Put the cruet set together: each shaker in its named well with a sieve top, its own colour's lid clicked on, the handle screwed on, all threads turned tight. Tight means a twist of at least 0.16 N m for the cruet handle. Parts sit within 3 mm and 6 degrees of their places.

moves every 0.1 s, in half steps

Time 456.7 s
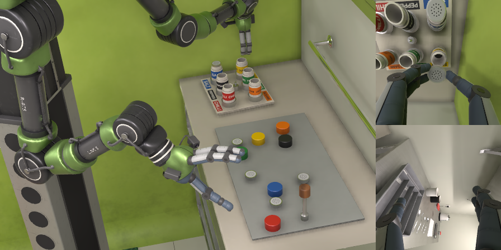C535 R502710500591520464519402492126t500425646i512574647m488574647e384726550 L526778771500600500493500600027t500521644i512478646m488477646e466711687

hold
Lt500479492m500521492
L490504498i500520492
L480512498
L474522499m500520493
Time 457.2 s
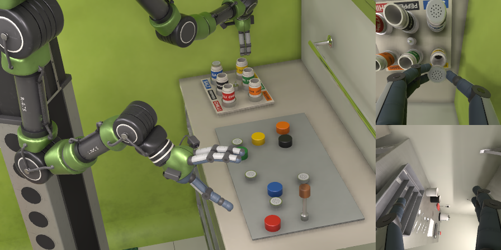C535 R502710500591520464519402492126t500425646i512574647m488574647e384726550 L525779771500600500493500600027t500522645i512478646m488477646e466711687

L474526499
L481528499
L488526496
L492524497
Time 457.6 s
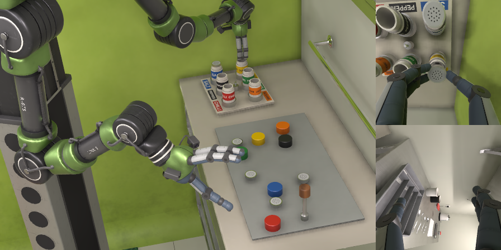C535 R502710500591520464519402492126t500425646i512574647m488574647e384726550 L523784771500600500493500600027t500522645i512478646m488477646e465712687

L493524495
L495518497
L495512497
hold
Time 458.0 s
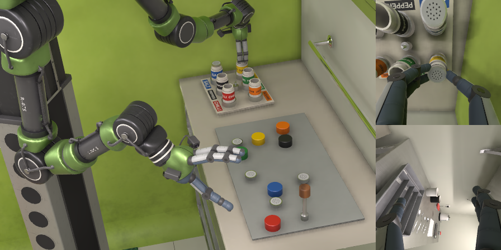C535 R502710500591520464519402492126t500425646i512574647m488574647e384726550 L522787771500600500493500600027t500522645i512478646m488477646e465712687

hold
L495498497
hold
Lt500483495i500515495m500516495
Lt500494499i500505499m500506499
L495500497500502500500t500501500i500499500m500499500
